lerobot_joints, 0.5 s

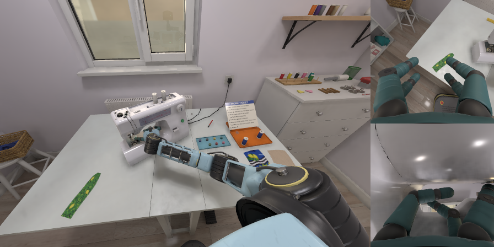R joints 35 19 -45 82 -18 -62 -24, 680 -183 857, 86 -24 -45, 27 96 0, 51, tips 18 25 104, 19 92 115, -19 -4 126, -19 -30 131. L joints 115 81 -95 134 -107 80 -31, 474 291 1079, 64 5 -77, 9 -100 0, 51, tips 19 34 131, 19 -33 131, -19 -33 131, -19 33 131. Torso joints 664. Base. Head -34 40. Camera 123 -47 1373, 63 -43 -65, -57 -82 0
{"right_j1.pos": 35.2, "right_j2.pos": 19.0, "right_j3.pos": -45.0, "right_j4.pos": 82.1, "right_j5.pos": -18.1, "right_j6.pos": -62.0, "right_j7.pos": -23.9, "right_grip.pos": 46, "right_thumb_x.pos": 18.3, "right_thumb_y.pos": 24.7, "right_thumb_z.pos": 104.3, "right_index_x.pos": 18.6, "right_index_y.pos": 92.2, "right_index_z.pos": 115.2, "right_middle_x.pos": -18.6, "right_middle_y.pos": -3.7, "right_middle_z.pos": 125.5, "right_ring_x.pos": -18.6, "right_ring_y.pos": -29.9, "right_ring_z.pos": 130.9, "left_j1.pos": 115.1, "left_j2.pos": 81.2, "left_j3.pos": -94.7, "left_j4.pos": 133.8, "left_j5.pos": -107.1, "left_j6.pos": 80.2, "left_j7.pos": -31.5, "left_grip.pos": 45, "left_thumb_x.pos": 19.0, "left_thumb_y.pos": 33.6, "left_thumb_z.pos": 130.9, "left_index_x.pos": 18.6, "left_index_y.pos": -33.4, "left_index_z.pos": 130.9, "left_middle_x.pos": -18.6, "left_middle_y.pos": -33.3, "left_middle_z.pos": 130.9, "left_ring_x.pos": -18.6, "left_ring_y.pos": 33.4, "left_ring_z.pos": 131.1, "t1.pos": 663.7, "forward.pos": 0.0, "left.pos": 0.0, "turn_left.pos": 0.0, "pan.pos": -34.4, "tilt.pos": 40.1}

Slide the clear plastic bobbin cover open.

{"right_j1.pos": 32.1, "right_j2.pos": 21.6, "right_j3.pos": -44.8, "right_j4.pos": 90.1, "right_j5.pos": -18.0, "right_j6.pos": -66.2, "right_j7.pos": -24.5, "right_grip.pos": 46, "right_thumb_x.pos": 18.3, "right_thumb_y.pos": 24.8, "right_thumb_z.pos": 104.1, "right_index_x.pos": 18.6, "right_index_y.pos": 92.4, "right_index_z.pos": 114.7, "right_middle_x.pos": -18.6, "right_middle_y.pos": -4.1, "right_middle_z.pos": 125.6, "right_ring_x.pos": -18.6, "right_ring_y.pos": -29.6, "right_ring_z.pos": 131.6, "left_j1.pos": 115.0, "left_j2.pos": 81.2, "left_j3.pos": -94.7, "left_j4.pos": 133.8, "left_j5.pos": -107.1, "left_j6.pos": 80.2, "left_j7.pos": -31.5, "left_grip.pos": 45, "left_thumb_x.pos": 19.0, "left_thumb_y.pos": 34.0, "left_thumb_z.pos": 131.0, "left_index_x.pos": 18.6, "left_index_y.pos": -34.1, "left_index_z.pos": 131.3, "left_middle_x.pos": -18.6, "left_middle_y.pos": -33.7, "left_middle_z.pos": 131.2, "left_ring_x.pos": -18.6, "left_ring_y.pos": 33.5, "left_ring_z.pos": 131.3, "t1.pos": 663.7, "forward.pos": 0.0, "left.pos": 0.0, "turn_left.pos": 0.0, "pan.pos": -34.4, "tilt.pos": 40.1}
